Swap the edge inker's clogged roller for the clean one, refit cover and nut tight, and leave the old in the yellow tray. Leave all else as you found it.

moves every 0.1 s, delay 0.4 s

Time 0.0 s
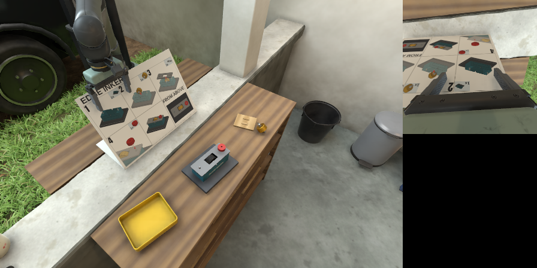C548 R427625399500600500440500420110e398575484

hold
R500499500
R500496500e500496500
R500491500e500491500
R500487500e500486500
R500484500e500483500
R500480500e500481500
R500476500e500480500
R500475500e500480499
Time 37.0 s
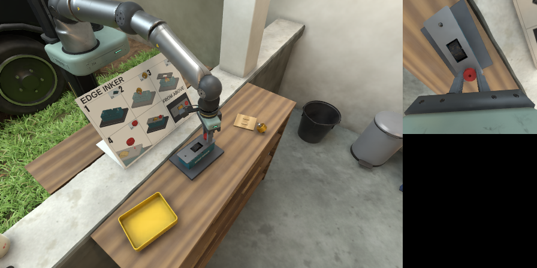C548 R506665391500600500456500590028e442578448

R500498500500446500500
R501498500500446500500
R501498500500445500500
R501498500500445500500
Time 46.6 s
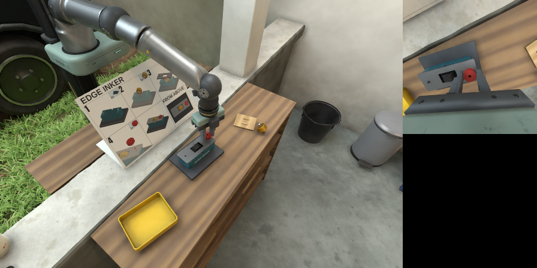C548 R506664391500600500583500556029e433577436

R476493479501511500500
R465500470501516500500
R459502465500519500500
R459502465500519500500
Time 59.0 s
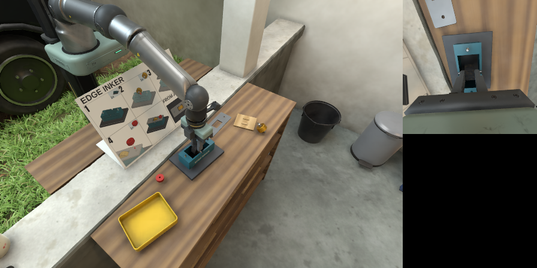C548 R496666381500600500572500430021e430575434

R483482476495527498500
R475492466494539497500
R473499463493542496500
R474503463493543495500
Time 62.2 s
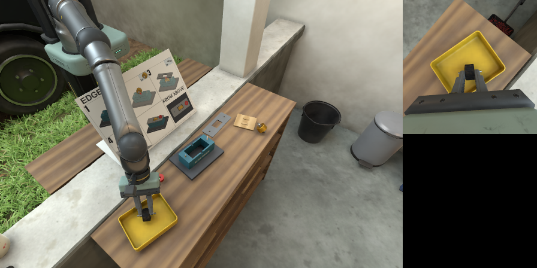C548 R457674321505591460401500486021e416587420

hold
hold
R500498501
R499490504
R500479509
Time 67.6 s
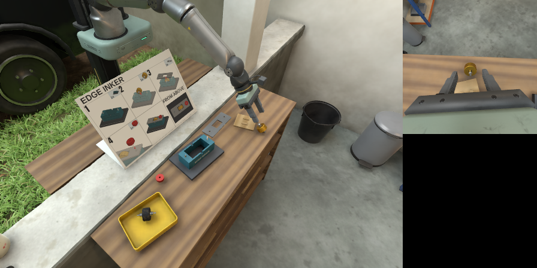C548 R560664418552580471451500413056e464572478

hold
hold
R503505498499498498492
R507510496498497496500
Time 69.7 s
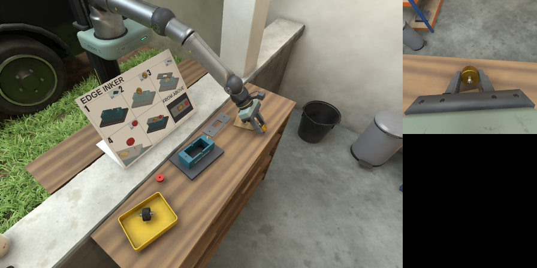C548 R566678415559575469454500411039e464592476

R482494524507526507500
R482498524505528506500
R484499524504528505500
R483498525502528505500
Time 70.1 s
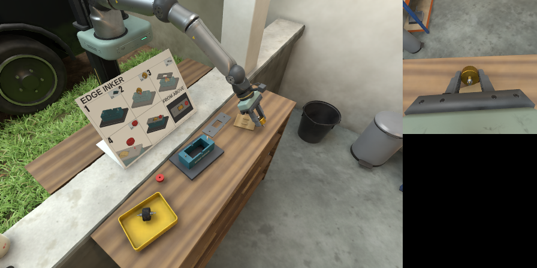C548 R565672418553578467445502417039e467581481

R483499525500528504500
R483499526498528503500
R482500525497528503500
R483500525496528502500
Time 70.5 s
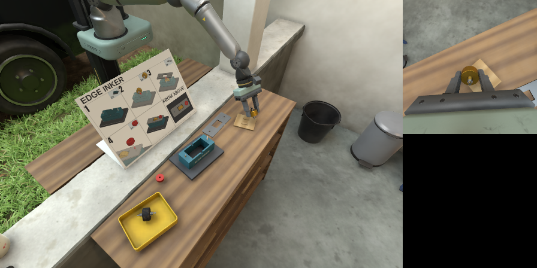C548 R556670430528585456414502450039e477575501

R483500525494528502500
R482500526492528502500
R483501526490527501500
R486506522490522500500
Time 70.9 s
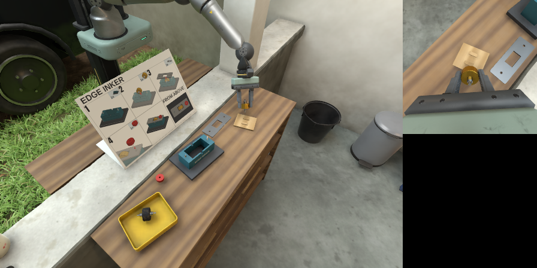C548 R549670441504585447401498490039e482578519

R490516514493514500500
R494520507496507500500
R498516502498503500500
R500509501
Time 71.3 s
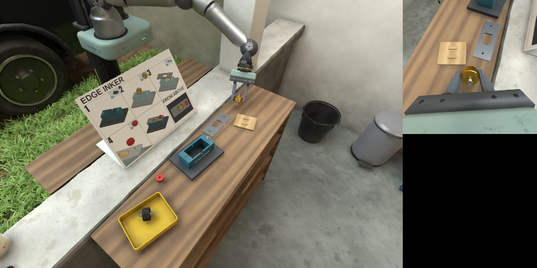C548 R542670452480578441405498530039e483587530

R500504500
hold
hold
R500500500500500500513
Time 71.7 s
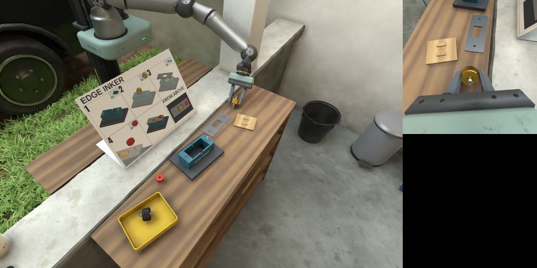C548 R540678455473574439408500540039e483597531

hold
hold
hold
R500500501503500499500
R501501502507500497500
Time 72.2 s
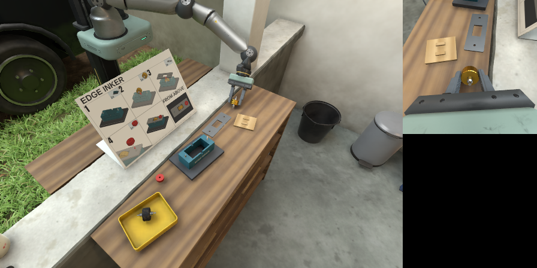C548 R540678455473574439408500540041e483598530

R501500502511500495500
R501500501514500494500
R501500501516500493500
R500501501518500493500
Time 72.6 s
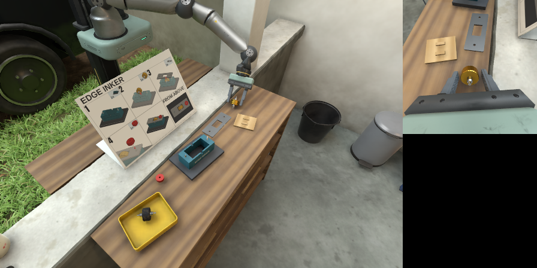C548 R540678455474576440408500540052e483597530

R500500501518500493500
R501500500517500493500
R501500501517500493500
R500500501518500493500
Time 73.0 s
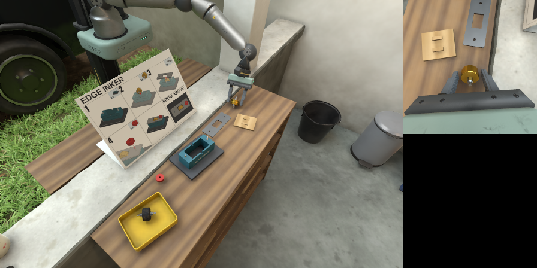C548 R540679456481588456408500540052e483587525

R500500501518500492500
R501500501517500492500
R501500501517500493500
R500499501518500493500
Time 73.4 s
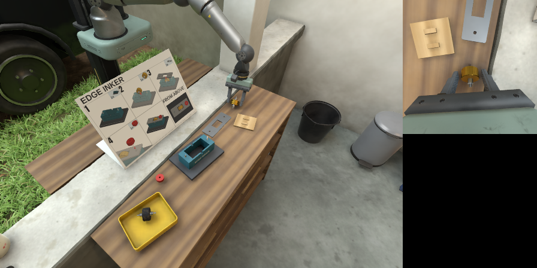C548 R540679456492598481408500540052e481578514

R500500501518500493500
R500500501518500493500
R500500501517500493500
R500500500515500493500
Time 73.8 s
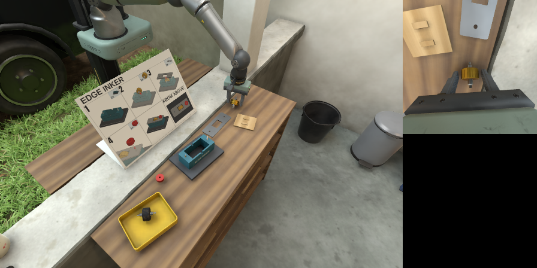C548 R541679457503600507408500540052e476575500

R500500500511500495500
hold
hold
hold
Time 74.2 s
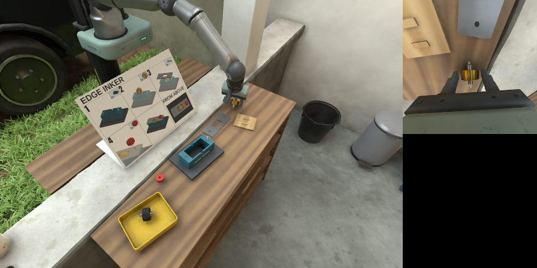C548 R541679457514593533408500540052e471579487

R500500500
hold
R500500500500500500460
R500500500501500500460
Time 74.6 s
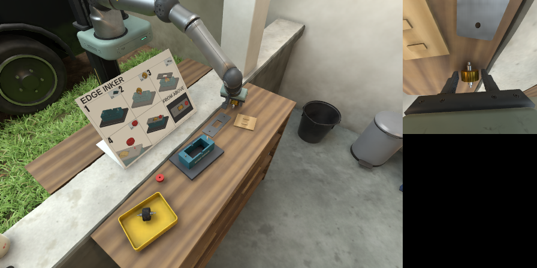C548 R541679457518589541408500540052e468582482

R500500500501500500460
R500500500500500500490
R500499500500500500490
R500490500500500500490
R499478498499499500500
R496468490494494497500
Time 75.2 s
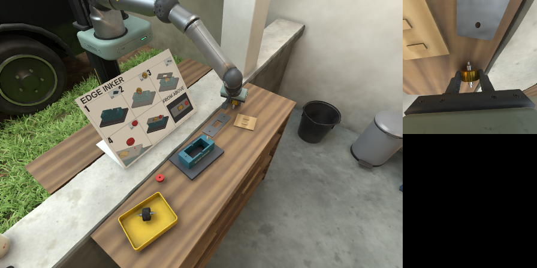C548 R541678457518589542408500539039e468583482

R492467480489486494500e497464507
R487474469483478492500e495467505
R484484463479473491500
R482489459477471492500
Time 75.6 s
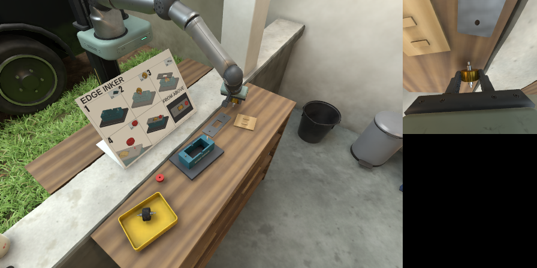C548 R541674457518589541408500539039e468578482

R482490459477470494500
R483490459477469496500
R483490459477469498500
R484491462478471500500
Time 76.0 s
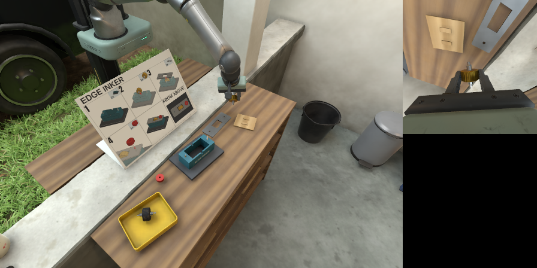C548 R535663444519595524402517507039e466564484

R486492467480475502500
R489494475485482502500
R493495483490488502500
R497498492495494501500
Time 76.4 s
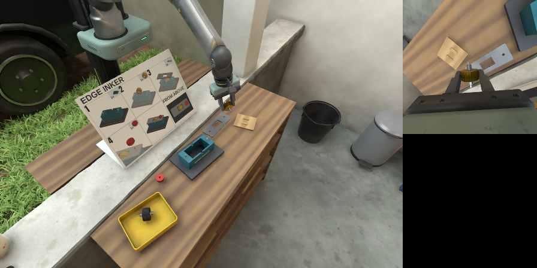C548 R527659426519598499412517456039e462555483

R500499498498498500500
hold
hold
B500498500
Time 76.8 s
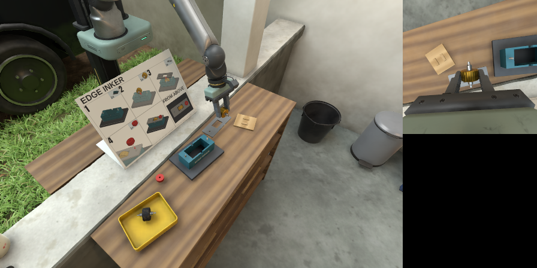C548 R522657415519596482429501430039e460551483

B500491500
B500478500
B500464500
B500452500
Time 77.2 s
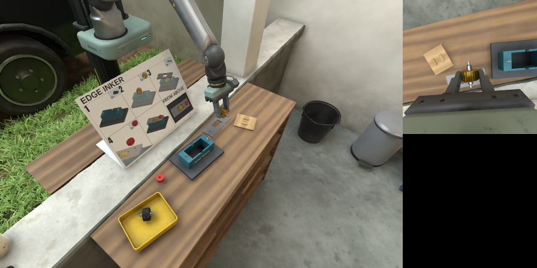C548 R522656414520596481430500428039e460551483

B500445500
B500444500
B500448500
R500499501 B500455500
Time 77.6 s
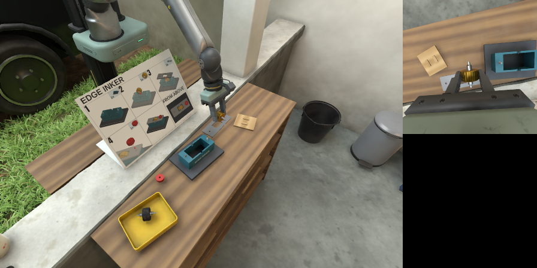C548 R517656407520596480430500428039e455551476

B500467500
B500482500
hold
hold
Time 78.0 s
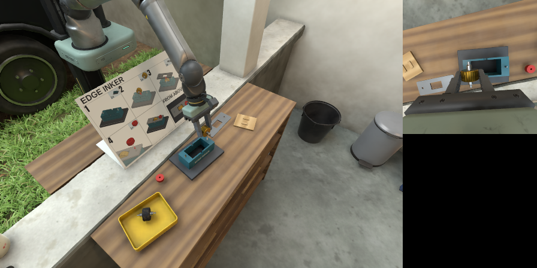C548 R502657388520596481430500429039e440551456

hold
hold
hold
hold
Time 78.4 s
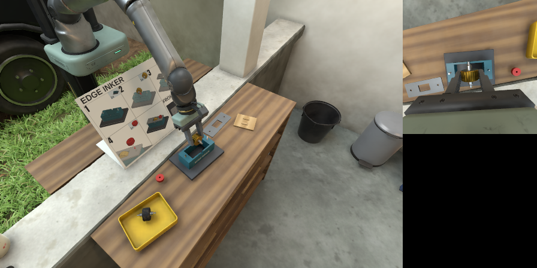C548 R496656380520596481430500428039e434551449

R500508500
R500516500
R500518500
R500512500
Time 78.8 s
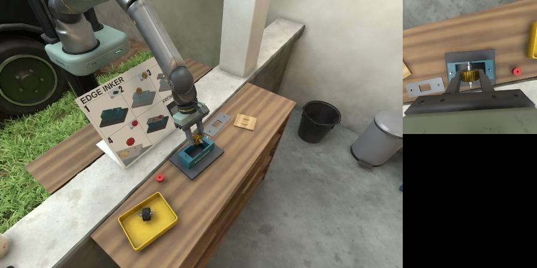C548 R497656381520596481430500428039e435551449

R500507500
R500502500
hold
hold
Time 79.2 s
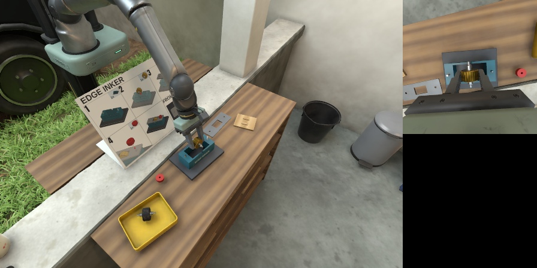C548 R497663381520596481430500429039e435554448

hold
hold
hold
R501499501
hold
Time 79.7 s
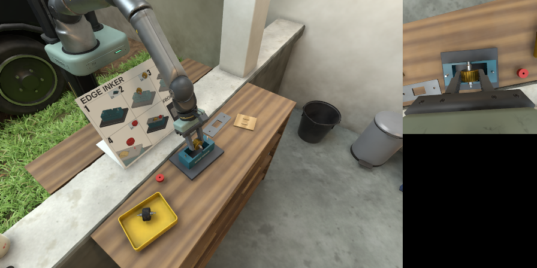C548 R496664381520596481430500429039e436556447

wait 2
R499506500
R498513500500501500500
R499515500
R499511500
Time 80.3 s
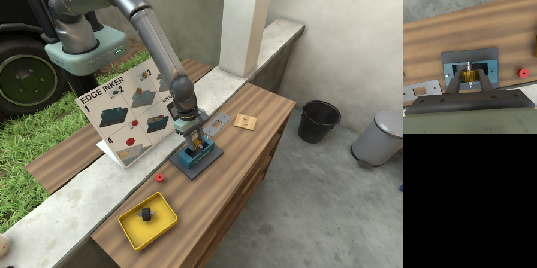C548 R497664381520596481430500428039e436556448

R499508500
R500506500
R500504500
hold
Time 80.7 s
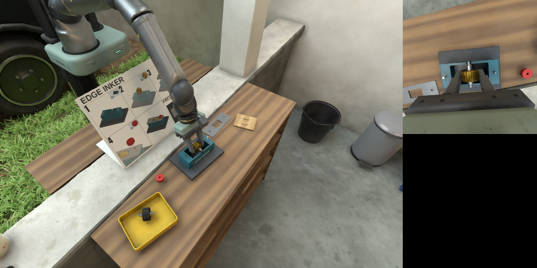C548 R496669381519596481430500429039e436559447

hold
hold
R500500500500500500521
hold
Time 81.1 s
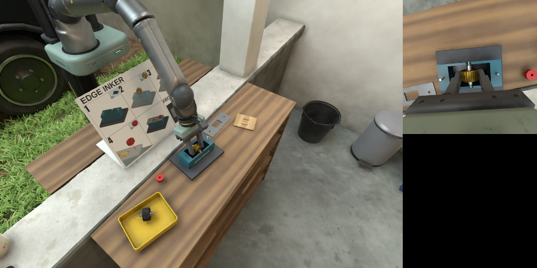C548 R496672381519596480429500429039e437561446

hold
hold
R500497500
R500490500
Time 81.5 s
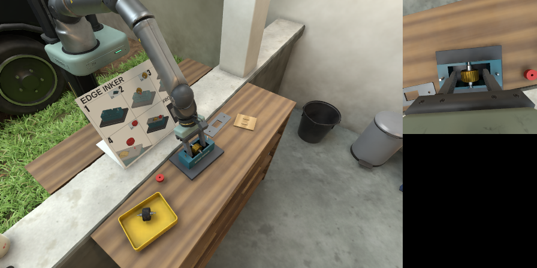C548 R496672381520596480429500429060e437561446

R500481501
R500474501500499500500
R504473509500490503500
R511480523499476507500
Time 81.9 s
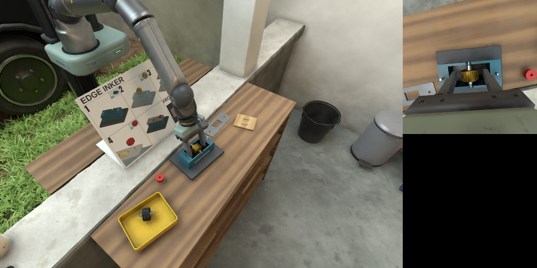C548 R496671381520596480429500429060e437560446

R516490533498466510500
R518497537498461511500
R518501538499459511500
R518502538499459510500
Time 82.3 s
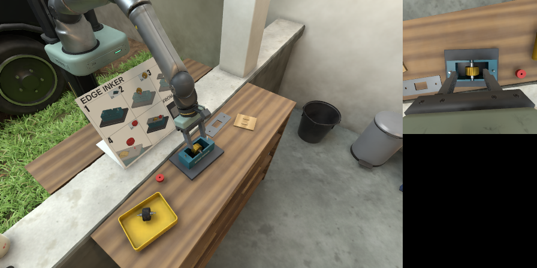C548 R498660384519597482438498422060e435553448

R518503538500459509500
R518502538501459508500
R519503538502458507500
R518504538503458507500
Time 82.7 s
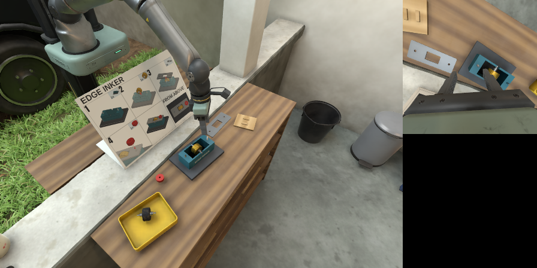C548 R506659400511599489495490401060e437552452

R515511532503465506500
R511522522503476503500
R506527513502487501500
R502523505501495500500
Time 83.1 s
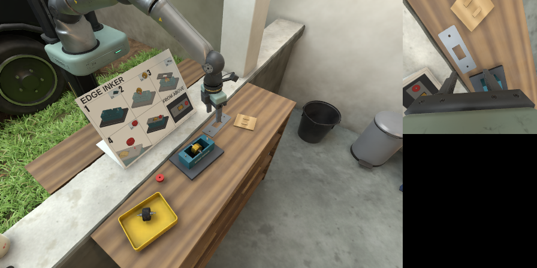C548 R514660417504600496556494418060e441557455

R501514501500499500500
hold
hold
hold
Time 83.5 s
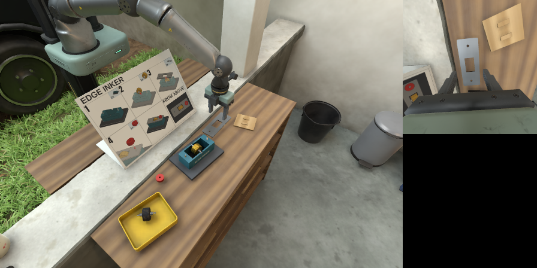C548 R518669425500600500580500439060e444566456

R500508500500500500512
R499516500
R499519500
R500517499
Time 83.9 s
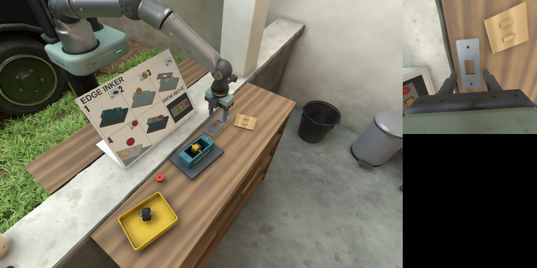C548 R518671425500600500580500440060e445569456

R500516500
R500512500
R500506500
hold
